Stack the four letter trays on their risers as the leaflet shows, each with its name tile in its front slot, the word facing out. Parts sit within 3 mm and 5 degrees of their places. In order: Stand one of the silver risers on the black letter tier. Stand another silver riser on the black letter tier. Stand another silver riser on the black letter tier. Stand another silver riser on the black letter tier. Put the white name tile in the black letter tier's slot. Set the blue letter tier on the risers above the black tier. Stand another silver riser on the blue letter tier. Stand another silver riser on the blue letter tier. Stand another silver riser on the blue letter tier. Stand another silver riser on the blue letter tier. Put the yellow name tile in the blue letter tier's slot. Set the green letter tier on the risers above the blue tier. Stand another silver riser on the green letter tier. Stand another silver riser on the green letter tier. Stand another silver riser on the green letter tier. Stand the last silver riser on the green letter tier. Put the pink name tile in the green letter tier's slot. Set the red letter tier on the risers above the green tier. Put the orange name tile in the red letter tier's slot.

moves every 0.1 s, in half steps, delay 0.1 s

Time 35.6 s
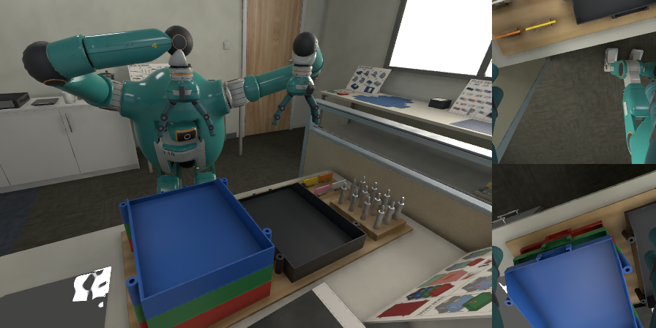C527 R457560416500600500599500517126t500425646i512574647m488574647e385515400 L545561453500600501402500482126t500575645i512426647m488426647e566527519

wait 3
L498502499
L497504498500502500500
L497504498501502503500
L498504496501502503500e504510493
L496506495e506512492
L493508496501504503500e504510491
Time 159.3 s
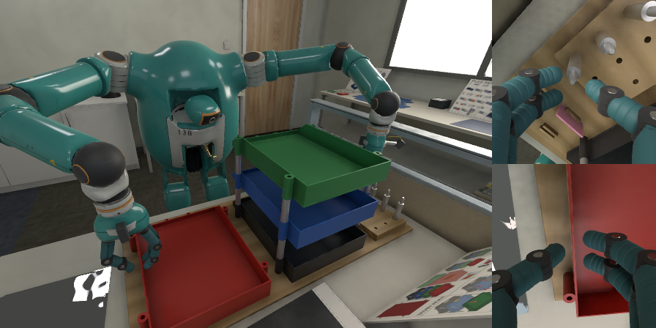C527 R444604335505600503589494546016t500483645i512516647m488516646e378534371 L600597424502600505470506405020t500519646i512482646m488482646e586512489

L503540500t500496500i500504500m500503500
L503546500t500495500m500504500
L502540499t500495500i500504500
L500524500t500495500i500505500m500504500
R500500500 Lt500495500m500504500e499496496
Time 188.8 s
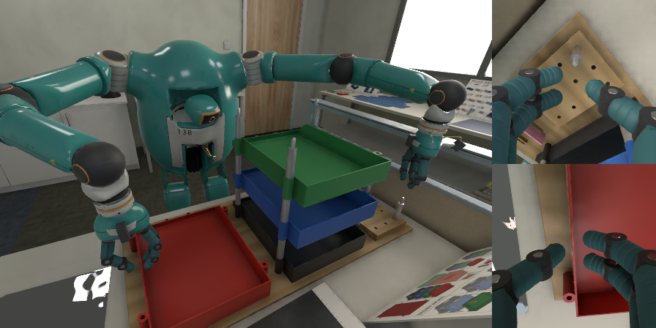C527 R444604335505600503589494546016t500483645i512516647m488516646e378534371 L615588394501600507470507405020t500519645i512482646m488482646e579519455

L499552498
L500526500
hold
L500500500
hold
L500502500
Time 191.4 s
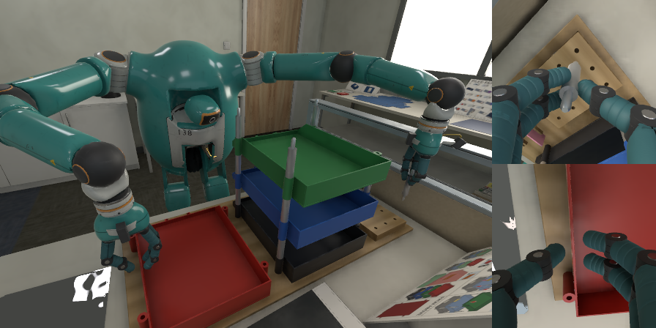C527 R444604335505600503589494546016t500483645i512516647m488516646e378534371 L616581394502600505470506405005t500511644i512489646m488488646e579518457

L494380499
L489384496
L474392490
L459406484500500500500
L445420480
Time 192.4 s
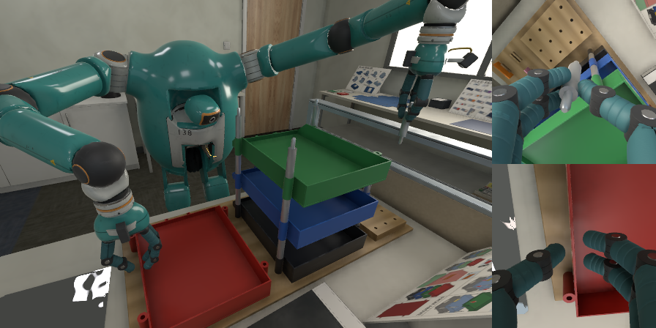C527 R444603335505600503589494546016t500483645i512516647m488516646e378534371 L592536385502600505469506405005t500511644i512489646m488488646e573496453

L440498477
L456498484
L477500490
hold
L500500500
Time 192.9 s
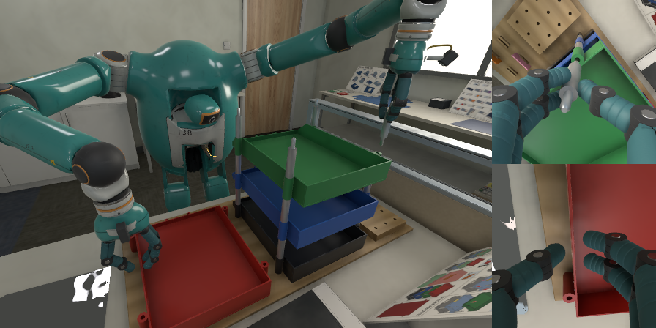C527 R444604335505600503589494546016t500483645i512516647m488516646e378534371 L579535381502600506469506405005t500511644i512489646m488488646e570495450

hold
L500502500
L499510498503500500500
L495520497507500499500
L497520497
L499512498
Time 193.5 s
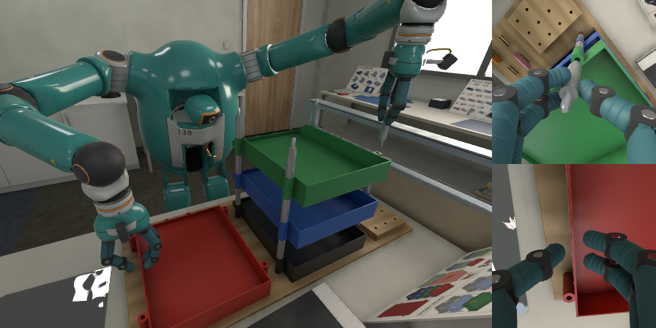C527 R444604335505600503589494546016t500483645i512516647m488516646e378534371 L579537380502600508469508405005t500511644i512489646m488488646e570496448

L500510500
L500514500
L500520500
L500524500
L500524500t500492497m500508497
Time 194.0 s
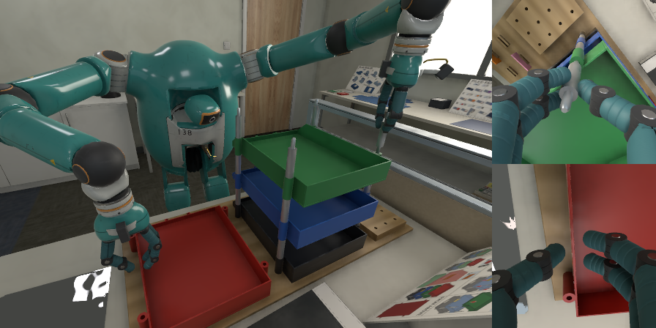C527 R444604335505600503589494546016t500483645i512516647m488516646e378534371 L579542380502600509469509405005t500511644i512489646m488488646e570498448

L501520502
L500510500
L500504500
hold
hold
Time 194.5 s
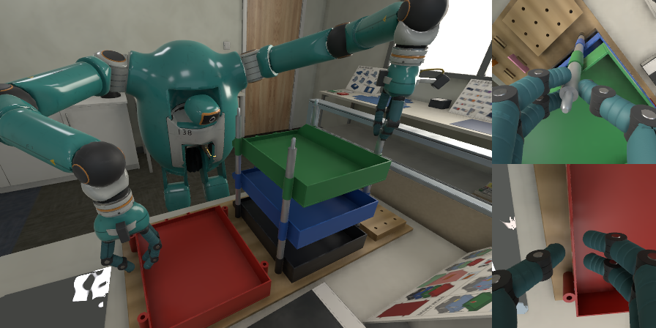C527 R444604335505600503589494546016t500483645i512516647m488516646e378534371 L579545380502600508469509405005t500511645i512489646m488489646e571499449

L501500502t500496499i500503499m500504499
Lt500501500i500501500m500500501
L500500500t500501500i500498500m500498500
L500500500t500503500i500497500m500497500
Lt500503500i500496500m500496500
Lt500504500i500496500m500496500
L500498500i500496500
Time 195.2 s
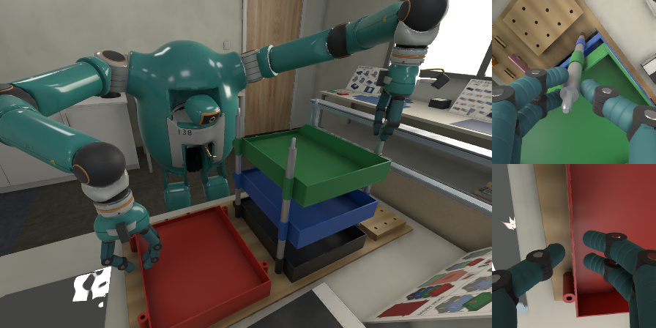C527 R444604335505600503589494546016t500483645i512516647m488516646e378534371 L579545380502600509469509405011t500515645i512487646m488486646e571499449

L500492500t500503500m500498500
L500476500
L500458500t500500501
L498430504500496500500t500496499i500503499m500503499
L497414518500492500500t500499500i500501500m500501500e484452505
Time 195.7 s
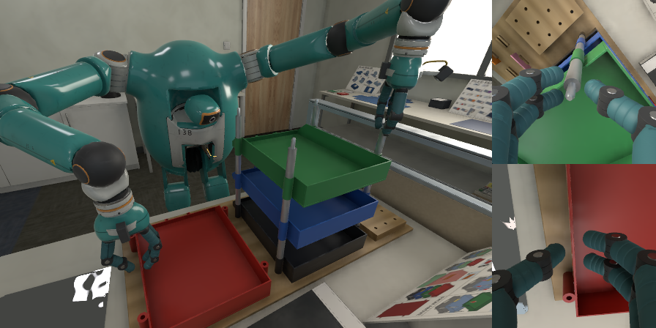C527 R444604335505600503589494546016t500483645i512516647m488516646e378534371 L579540380502600508469509405018t500518645i512483646m488483646e570497448

L491440556500484500500t500497499i500503500m500503500e512454552
L486480594500478500500t500501501i500500501m500499501
L485500615500476500500
L484504623501476502500m500499500
L482510620501476502500
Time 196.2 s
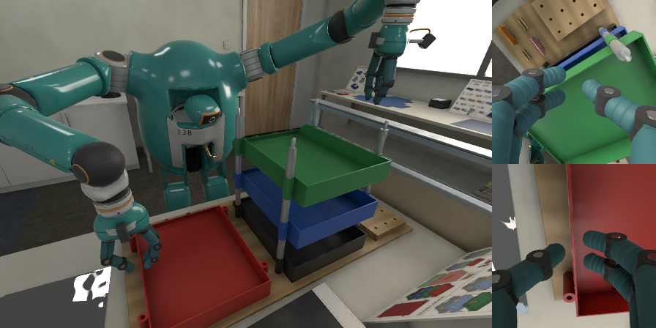C527 R444604335505600503589494546016t500483645i512516647m488516646e378534371 L577528398502600508485508402015t500517646i512484647m488484647e576490466

L481520616501474502500
L483542603503474503500
L486562588501474504500
L490576564500478503500
L493586542501480502500
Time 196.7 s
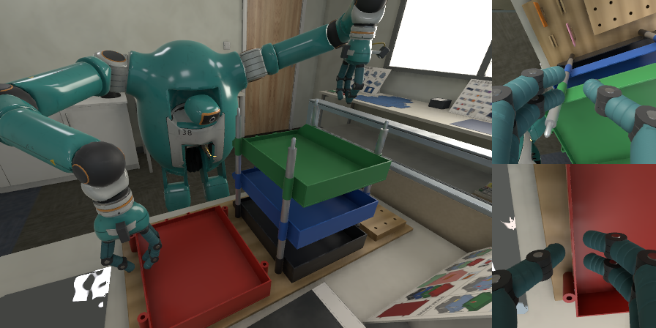C527 R444604335505600503589494546016t500483645i512516647m488516646e378534371 L573536428500600508508508401016t500517646i512484647m488484646e582494495

L495588522501482502500
L499588511501486502500
L501586504500488500500
L500586500500488500500
L500586500500488500500
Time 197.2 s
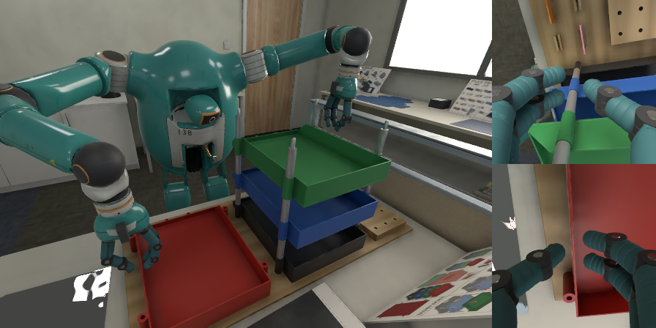C527 R444604335505600503589494546016t500483645i512516647m488516646e378534371 L572560434498600509524509403016t500517646i512484647m488484646e582499503

L500584500500488500500
L500584500500490500500
L500586500499490498500
L500586500499488498500e505512478
L500582500498488501500
